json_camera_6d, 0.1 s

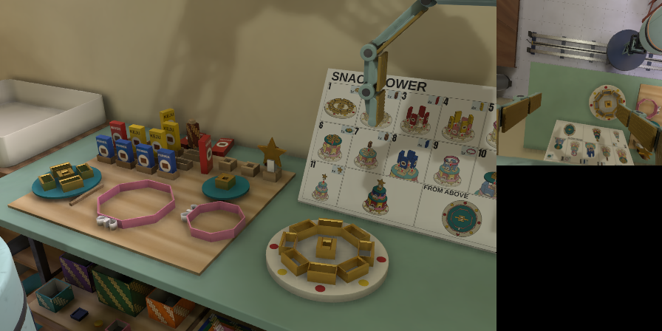R 253 -39 586, 4 89 45, -87 -19 45, 176. Camera 551, -4 -89 -45
{"arm": {"position": [0.253, -0.039, 0.586], "rotation": [-0.487, 0.411, -0.770, -0.872, -0.191, 0.450], "gripper": 0.176}}

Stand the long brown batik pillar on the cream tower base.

{"arm": {"position": [0.250, -0.040, 0.588], "rotation": [-0.488, 0.411, -0.770, -0.872, -0.191, 0.450], "gripper": 0.176}}
